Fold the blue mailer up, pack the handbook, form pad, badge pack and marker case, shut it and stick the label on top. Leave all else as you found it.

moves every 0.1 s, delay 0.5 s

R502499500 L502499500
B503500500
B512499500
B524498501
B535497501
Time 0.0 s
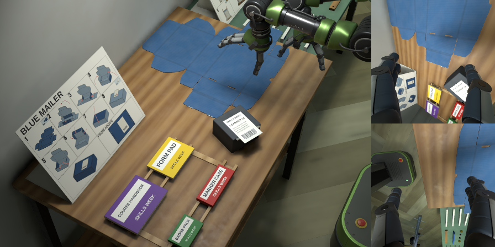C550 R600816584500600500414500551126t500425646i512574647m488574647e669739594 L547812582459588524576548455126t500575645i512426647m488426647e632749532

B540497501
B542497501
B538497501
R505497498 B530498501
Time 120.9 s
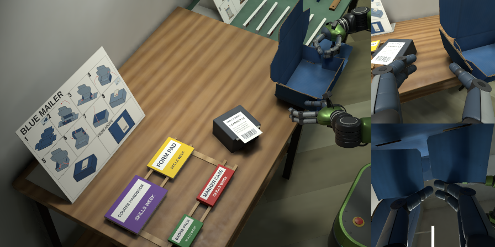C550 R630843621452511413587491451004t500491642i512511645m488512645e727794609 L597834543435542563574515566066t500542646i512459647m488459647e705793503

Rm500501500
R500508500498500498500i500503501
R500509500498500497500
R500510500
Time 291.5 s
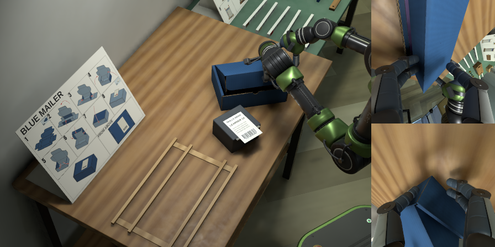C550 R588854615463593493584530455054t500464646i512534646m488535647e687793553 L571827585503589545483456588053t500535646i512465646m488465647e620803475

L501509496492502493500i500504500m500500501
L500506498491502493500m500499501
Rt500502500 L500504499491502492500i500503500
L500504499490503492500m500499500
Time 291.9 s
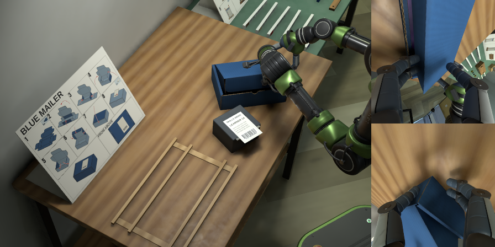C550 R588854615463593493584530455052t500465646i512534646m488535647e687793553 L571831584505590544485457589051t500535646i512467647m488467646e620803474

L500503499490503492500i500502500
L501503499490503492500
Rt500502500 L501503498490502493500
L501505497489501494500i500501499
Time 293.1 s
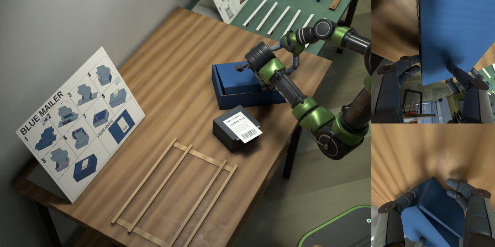C550 R589854614463593492584530455051t500466645i512534646m488535647e688793553 L571837581526595516484488598052t500536646i512468646m488466647e611801487

Rt500499500 L501507499490500498500
L501505499492500499500
hold
Lt500500501
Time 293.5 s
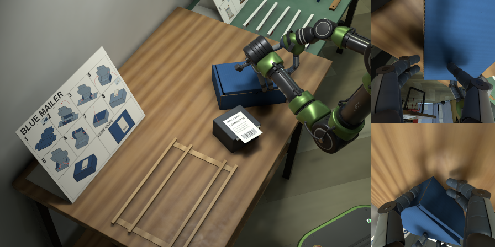C550 R589854614463593492584530455052t500465645i512534646m488535647e688794553 L571839579528596503484502599053t500536646i512466646m488466647e608800491

hold
hold
R506496504 L501495498t500500501
R513492509 L500485498
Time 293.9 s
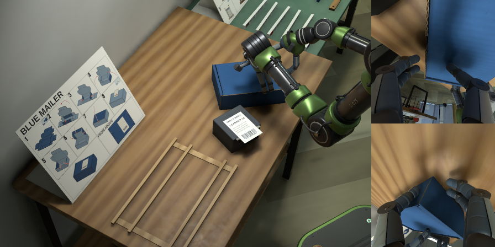C550 R589854614463593492584530455053t500465645i512534646m488535647e688793553 L571840579530595492484513598052t500535645i512466646m488466647e606799496

R518487511 L500474498500500500500t500500501
R520480510 L500464500
R522472506 L501461500
R523464503 L501461500
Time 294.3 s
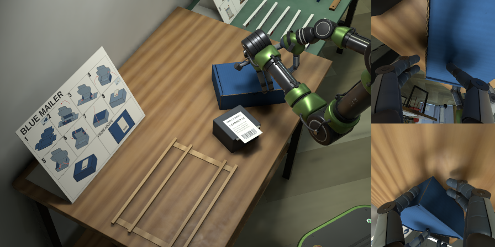C550 R589854614463593492584530455053t500464645i512534646m488535647e688793553 L571840579530595491484515598052t500535645i512466646m488466647e605798496

R523457500 L501467499t500500499
R523453498 L500473499
R522454497 L500483499
R520457496 L500490500501500500500
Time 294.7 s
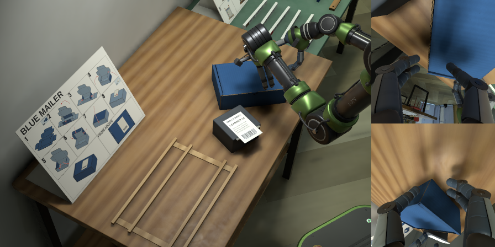C550 R593850617463593492584530455053t500464645i512534646m488535647e690794553 L571833579530595491484515598052t500535646i512466646m488466647e605798497

R517465497
R513472498
R508483498 L501499499
R505491498
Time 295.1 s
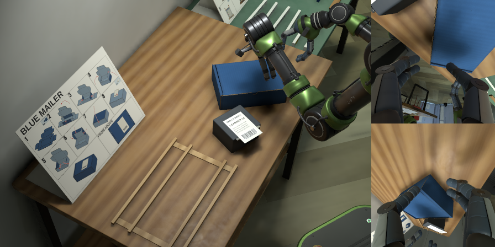C550 R601835617463592493584530455053t500464645i512534646m488535647e695797550 L571823579530595491484515598052t500535645i512466646m488466647e603797500

R502496499
hold
hold
hold
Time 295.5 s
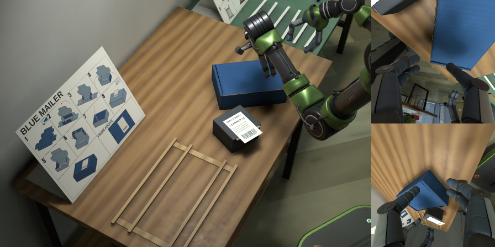C550 R605827617463593492584530455053t500464645i512534646m488535647e697798549 L571822579530595491484514598052t500535645i512466646m488466647e603797500

hold
hold
R502499499
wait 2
R502499499
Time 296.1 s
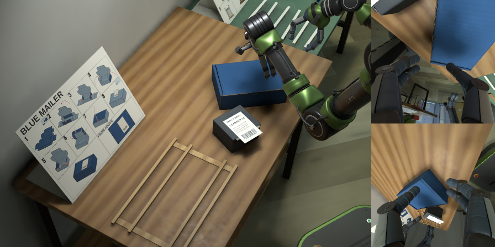C550 R606825617463593492584530455053t500464645i512534646m488535647e697798550 L571822579530595491484514598052t500535645i512466646m488466647e603797500

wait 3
B500499501
B499493509
B499483523
B499470540
B499458554
B498449564
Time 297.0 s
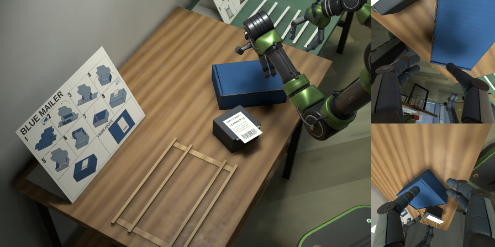C550 R606825616463593492584530455053t500464645i512534646m488535647e698798549 L571822579530595491484514598052t500535645i512466646m488466647e603797500

B499444570
B499444572
B499446570
B499452563
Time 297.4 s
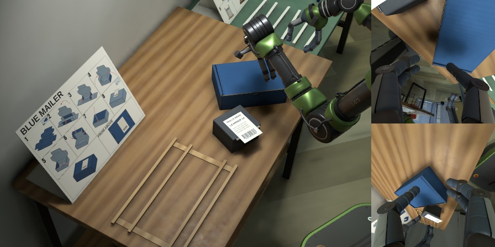C550 R603825614464593490587530461053t500464645i512534646m488535647e699798553 L570822574530595493478514597052t500535645i512466646m488466647e608797498

B499461552
B499473537
B499485520
hold
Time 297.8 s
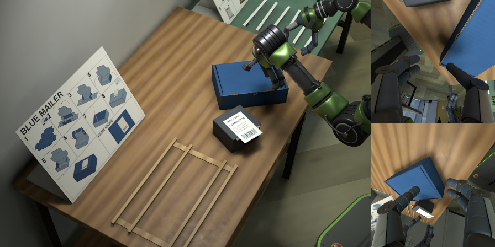C550 R599825608466593483593530478053t500464645i512534646m488535647e704798566 L574821563531595499460514591052t500535645i512466646m488466647e625797494

R499499497
hold
hold
hold
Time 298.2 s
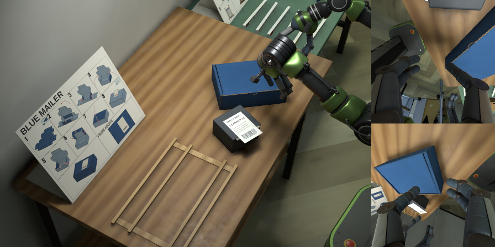C550 R595825603469592478595530493053t500464645i512534646m488535647e705798577 L577822554530595504446514583052t500535645i512466646m488466647e638797494

R503499501501500500500 Lm500501500
R510500501504497496500 L501497500t500491500i500509500m500509500
R517502501509495491500 L500495499500501501500t500499500i500501500m500501500
R527503501514491486500 L499493494499509507500t500494499i500504499m500505499
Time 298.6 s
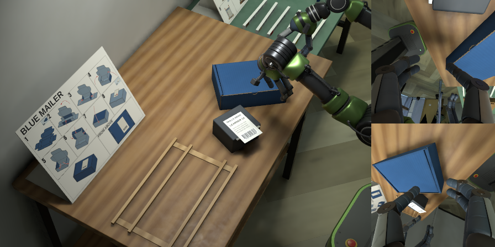C550 R594825601470593478595530494053t500464645i512534646m488535647e705798578 L577822553531595504446514583052t500535645i512466646m488466647e639797494

R534504502518489482500 L498491489498517513500t500495500i500505500m500505500
R539505502520488480500 L498491485497525519500t500496500i500504500m500505500
R540505503520488479500 L498490483497528522500t500497501i500504501m500504500
R536504503518489481500 L497491482496529523500t500496500i500504500m500504500
